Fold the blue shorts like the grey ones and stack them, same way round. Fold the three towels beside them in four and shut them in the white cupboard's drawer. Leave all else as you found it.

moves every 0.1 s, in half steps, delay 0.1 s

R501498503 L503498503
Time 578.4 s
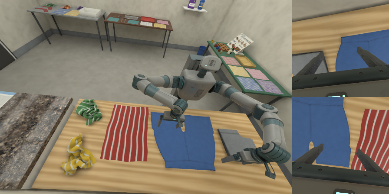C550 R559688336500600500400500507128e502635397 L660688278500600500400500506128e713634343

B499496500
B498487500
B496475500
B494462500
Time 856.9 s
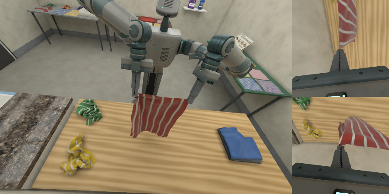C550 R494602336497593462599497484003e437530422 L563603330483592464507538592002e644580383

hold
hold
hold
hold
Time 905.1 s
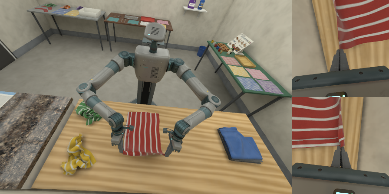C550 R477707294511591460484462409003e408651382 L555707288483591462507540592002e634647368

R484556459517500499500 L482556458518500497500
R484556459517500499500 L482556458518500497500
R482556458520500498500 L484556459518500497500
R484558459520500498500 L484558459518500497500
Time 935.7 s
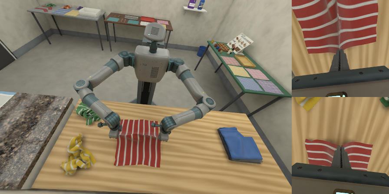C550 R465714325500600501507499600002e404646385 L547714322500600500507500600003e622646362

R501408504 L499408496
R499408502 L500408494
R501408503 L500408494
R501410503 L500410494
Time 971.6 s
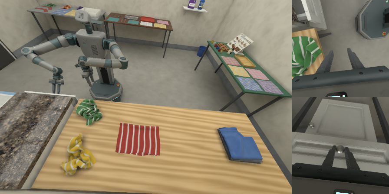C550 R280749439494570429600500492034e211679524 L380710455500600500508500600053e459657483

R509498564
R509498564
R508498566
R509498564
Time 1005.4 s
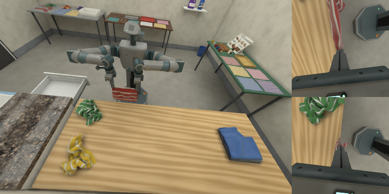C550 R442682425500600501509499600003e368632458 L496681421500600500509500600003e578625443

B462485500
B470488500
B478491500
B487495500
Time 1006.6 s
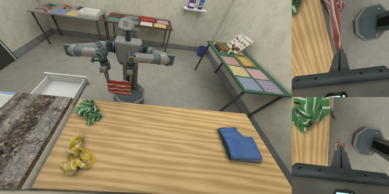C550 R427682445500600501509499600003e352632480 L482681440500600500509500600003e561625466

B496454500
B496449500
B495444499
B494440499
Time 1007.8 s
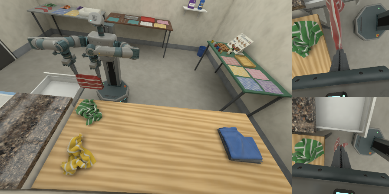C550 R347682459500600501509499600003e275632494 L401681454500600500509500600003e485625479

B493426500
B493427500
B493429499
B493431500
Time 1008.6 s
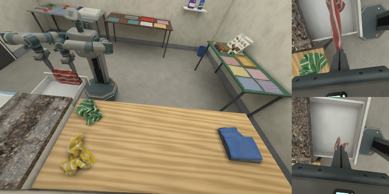C550 R288682470500600501509499600003e216632505 L342681465500600500509500600003e426625490

B495450500
B495455500
B496461500
B497467500
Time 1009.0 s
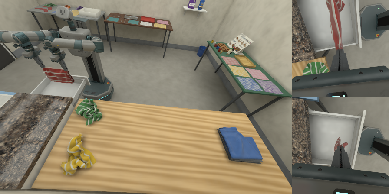C550 R267682474500600501509499600003e195632509 L322681469500600500509500600003e405625494

B498473500
B498479500
B499486500
B499492500
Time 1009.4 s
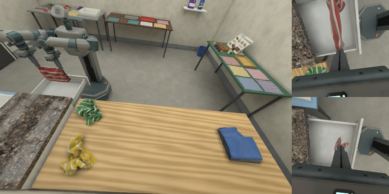C550 R257682475500600501509499600003e183632511 L311681470500600500509500600003e393625496

hold
hold
hold
hold
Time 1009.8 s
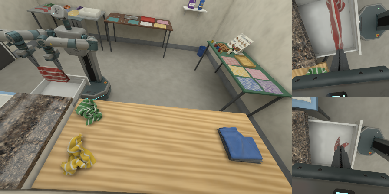C550 R256682476500600501509499600003e181632511 L311681471500600500509500600003e391625496

hold
hold
hold
hold
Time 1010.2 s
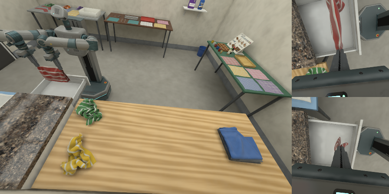C550 R256682476500600501509499600003e181632511 L310681471500600500509500600003e391625496

hold
hold
hold
hold
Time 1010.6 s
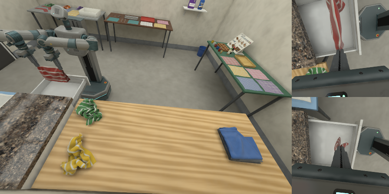C550 R256682476500600501509499600003e181632511 L311681471500600500509500600003e391625496

hold
hold
hold
hold
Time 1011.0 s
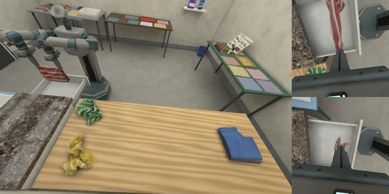C550 R256682476500600501509499600003e181632511 L311681471500600500509500600003e391625496

hold
R499502491497500501500 L498502493498500499500
R497506478496498501500 L496506480496498499500
R492514460494498500500 L493514464494498500500
R491520444491496501500 L493522451492496499500
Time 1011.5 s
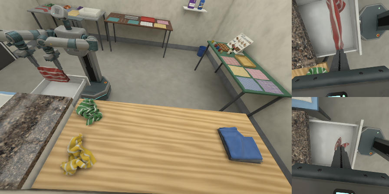C550 R256682474500600500509500600003e181632511 L310682470500600500509500600003e390626496

R489526436491496501500 L491526444489496501500
R490528434489496501500 L490528440489496501500
R490532434489496501500 L492530441487496500500
R490532434487498500500 L492534441489498501500
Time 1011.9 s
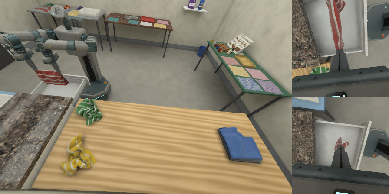C550 R254686465500600496507504600003e182635509 L309686461500600495507505600003e388628494

R491534436489498503500 L494536441487498500500e485520489
R493536437489498503500 L494536441487498500500e485520489
R493536437487496502500 L494536441487496500500e485520489
R493536437487496500500 L494538441487496502500e485526487
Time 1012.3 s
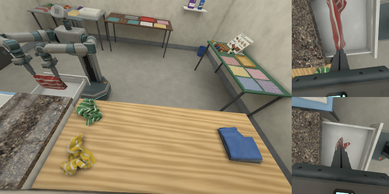C550 R253692454499600490506510599003e184639508 L308691451500599490506510599003e385631492

R494540435487498500500 L495540437487498500500e483530486
R494542433487500500500 L496542434487500500500e482532486
R497544432487500500500 L497544432487500500500e480534485
R496546434487500502500 L497546432487500502500e483530488
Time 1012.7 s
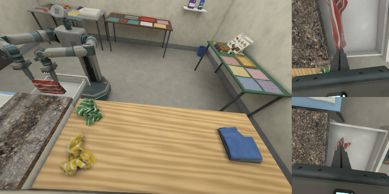C550 R252698444499599484504516599003e185643506 L307698441500599484505516599003e383635490

R497548438487500502500 L500548437487500502500e487532489
R498550447487500502500 L499550445487500500500
R500554460487500500500 L500552460487500500500
R500558473487500500500 L500558473487500500500
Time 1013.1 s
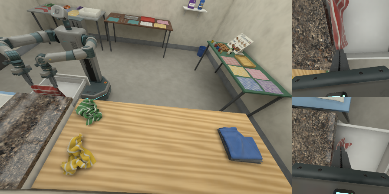C550 R251706433499598478504522597003e188647504 L306706431499597478505522597003e381640488

R501564485487500500500 L501564485487500500500
R499568496489500501500 L499568496489500501500
R500564506489500501500 L500564506491500501500
R499556516 L501556515491500501500
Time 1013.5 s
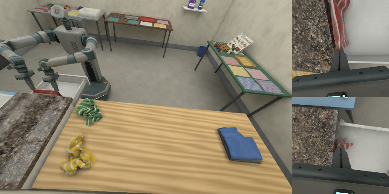C550 R251716430498596472504528596003e187653503 L306716427499596472505528596003e381645487

R501542536494500500500 L503544537
R503534556494500500500 L503534556494500500500
R502526570494500500500e466512520 L502526570e525508506
R502524577e465510518 L504524577496500501500e523502507
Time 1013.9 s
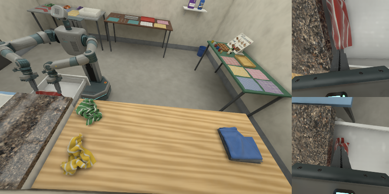C550 R252724434498595468504532595002e183658505 L306724431498595468505532595003e385650488

R502522577e469508517 L504522577e521502507
R504522573 L504522573e515506505
R503520568 L504520566e511510504
R503518562 L504518560e508510502
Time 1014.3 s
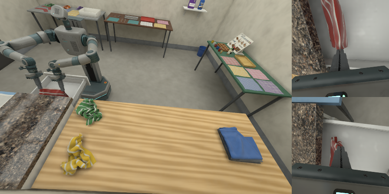C550 R252728444498594466504534594002e178659508 L307728441498594466505534594003e389650489

R501514549 L503514549e504510501
R500510538 L502508539e502508501
R501504523500500500500 L503504524
hold
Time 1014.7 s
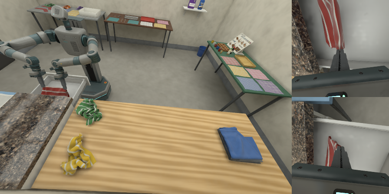C550 R252731453498594466504534594002e175661510 L307731451498594466504534594003e390651490

hold
R501498504
hold
hold
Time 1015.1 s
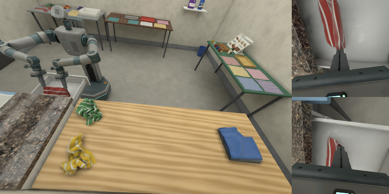C550 R253731455499594466504534594002e175661510 L307731452498594466505534594003e391651490

hold
hold
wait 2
R501504509 L501504511
R501510517 L500510519
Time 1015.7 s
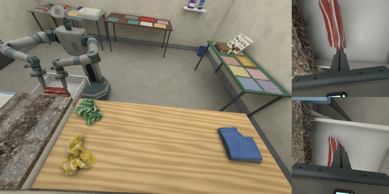C550 R253731455499594466504534594002e175661510 L307731452498594466505534594003e391651490

R501520530 L502520532
R502526539 L503526541
R502530545 L503530547
R503532549 L503532549
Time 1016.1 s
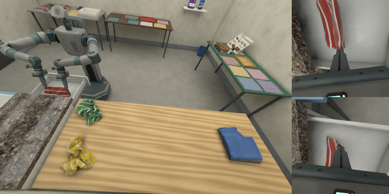C550 R253734458499594466504534594002e174662510 L307734456498594466504534594003e391653490

R502534551 L503534549501498498500
R502534551 L502534551
R502534551 L504534552
R502534551 L504534552
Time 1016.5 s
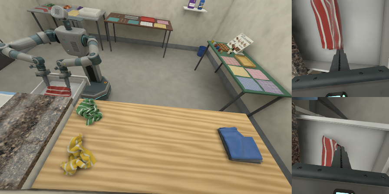C550 R253739466499594466504534594002e173666511 L308739463499594466504534594003e391656490

R502534551e499522504 L504534552
R502534551e499522504 L502534551
R502534551e499522504 L502534551
R502534551 L503534549
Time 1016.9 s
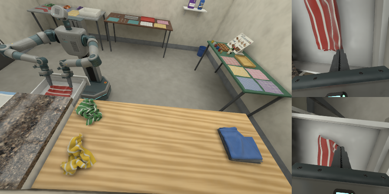C550 R254745474498594466504534594002e172670512 L308745471499594466504534594003e391660489

R502530547 L503532547
R503528543 L503526543
R501522534 L501522534
R502516526 L501516528
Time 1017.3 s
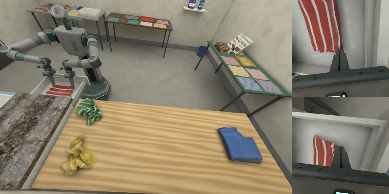C550 R254750481499594466504534594003e172674513 L309750479499594466504534594003e390665489

R501510517
hold
hold
hold
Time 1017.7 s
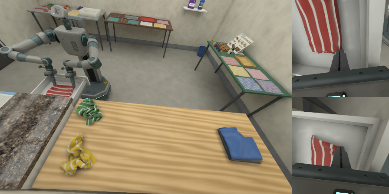C550 R254752484499594466504534594003e172676513 L309752482499594466504534594003e390667489

R499498502
hold
L501500503498500499500
hold
R499498502500500500513 L501500503498500499513
L499498502
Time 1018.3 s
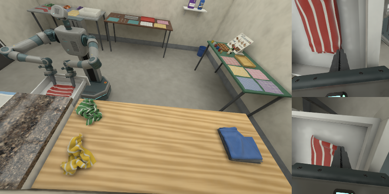C550 R254752484499594466504534594003e172676513 L309752482499594466504534594003e389667489

L499498502500500500500
hold
R502498501500500500512 L499498502500500500513
hold
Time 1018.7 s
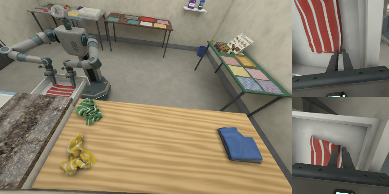C550 R254752484499594466504534594027e171676513 L309752482499594466504534594028e389667489

hold
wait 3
R501486511 L501486509
R500474519 L501474515
R500454525 L503452524499500502500
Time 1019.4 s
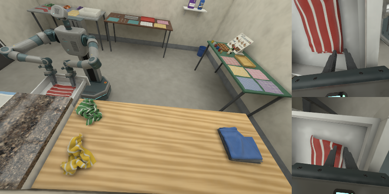C550 R254752484499594466504534594028e172676513 L309752482499594466504534594029e389667489

R500438527 L503438524501500503500
R500426519502500501500 L503426518506500502500e511444506
R501418511508500501505 L501420509508500501504
R502416501511500499500e501432496 L501416498511500499500
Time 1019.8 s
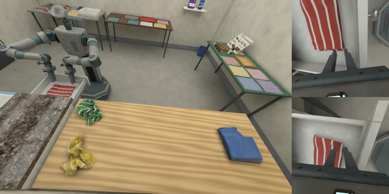C550 R254742488499594466504534594030e171671513 L309742486498594467504533594030e390661489

R500414494513500500503 L500414494513500500503
R501414490513500500500 L499416489515500499500
R500416487515500501504 L500416487515500499504
R499418483515500501500 L499418483513500500500
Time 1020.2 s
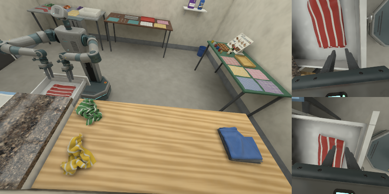C550 R254729487499596473504527596040e171660513 L309729484499596473504527596040e392651490

R498420480513500500504 L502418480513500500504
R497420478513500500500 L504420476513500500500
R494422473513500500505 L505422472513500500505
R492424468513500500500 L507424466513500500500
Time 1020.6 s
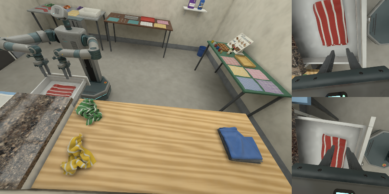C550 R254717484499598480504520598049e171652513 L309717481499598481504519598049e394643492

R491424463513500498504 L506426462513500500504e501466509
R490430465513500498500 L508432463513500500500e498468508
R490438465511500499500 L505438464511502499500
R492452472508500501500 L505450470509500499500
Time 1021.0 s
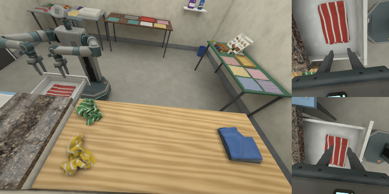C550 R252705478500599488505512599053e172646513 L310706475499599488504512599053e395638494

R493462477 L505462478
L504478487
R497486495502500501503 L502488494502500501503
hold
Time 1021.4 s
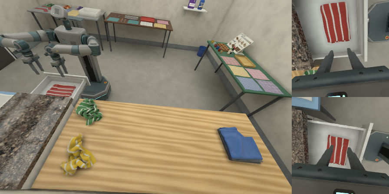C550 R251700474499600491504509599053e174643513 L311700471499600491504509600053e394635494

R499496502500500500500
hold
hold
hold
hold
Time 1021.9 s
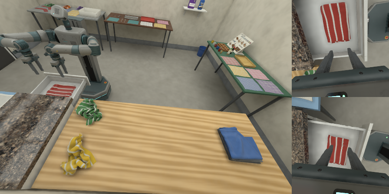C550 R251700474499600491504509599056e174643513 L311700471499600492504508600056e395635494

R501496503e500494500 L501494503
R501484503e500482500 L501482503e498484499
R499464502e502464501 L501464503e498466499
R499444502e503452499 L499444502e496452499
R499432502e503442499 L499434502e496444499
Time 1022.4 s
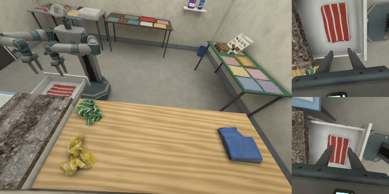C550 R251697474499600491504509599056e174640513 L311697471499600492504508600056e395633495

R501430503e503440499 L499430502e496442499
R502436501e503444499 L499436502e496444499
R502444501e503450499 L501444503e498448499
R499450502e501454498 L501450503e499454497
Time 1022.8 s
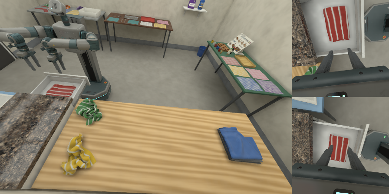C550 R251686474499600491504509599056e174631513 L311686471499600492504508600056e394623495

R499458502e501456498 L501456503e499456496
R499470502e499466497 L499468502e497468495
hold
hold
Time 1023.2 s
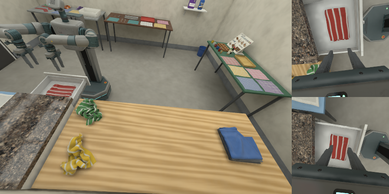C550 R251680474499600491504509599056e174623513 L311680471499600492504508600056e395616495

R501496503
L501498503
hold
hold
hold
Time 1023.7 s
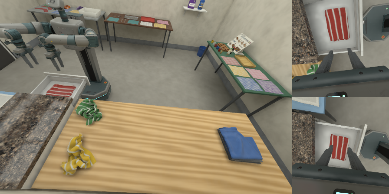C550 R251680474499600491504509599056e174622513 L311680471499600492504508600056e395615494

B501503500
B503509500
B506517500
B510525499
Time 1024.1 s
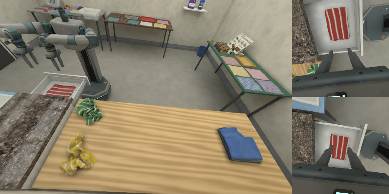C550 R251680474500600491504509599056e175622512 L311680471499600492504508600056e396615494

B513532499
B516539499
B518546500
B520552499
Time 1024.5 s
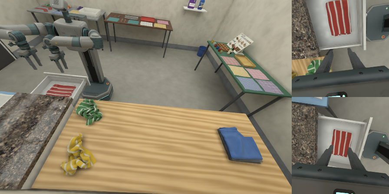C550 R264680467500600491505509599056e187622506 L324680464499600492505508600056e408615488

B521556499
B523560499
B525563500
B526566499
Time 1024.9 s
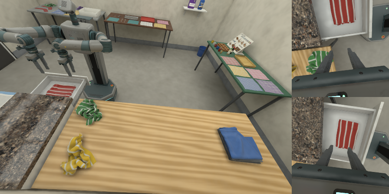C550 R287680456499600491505509599056e210622496 L347680453499600492505508600056e430615476

B526567499
B526568499
B526567499
B526566499
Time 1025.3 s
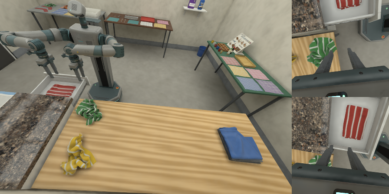C550 R314680443499600491505509599056e237622482 L374680439499600492505508600056e457615462

B525563499
B523559499
B521555499
B519550499
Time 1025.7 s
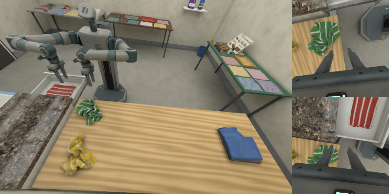C550 R340680430499600491505509599056e262622470 L400680426499600492506508600056e483615449

B517544499
B514537500
B512530500
B509523500
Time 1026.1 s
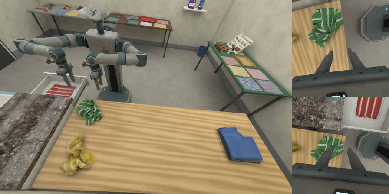C550 R358680421499600491506509599056e280622461 L418680417499600492506508599056e501615440

B506515500
hold
hold
hold
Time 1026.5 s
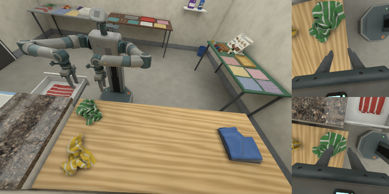C550 R364680417499600491506509599056e287622458 L424680414499600492506508600056e508615436

hold
hold
hold
hold
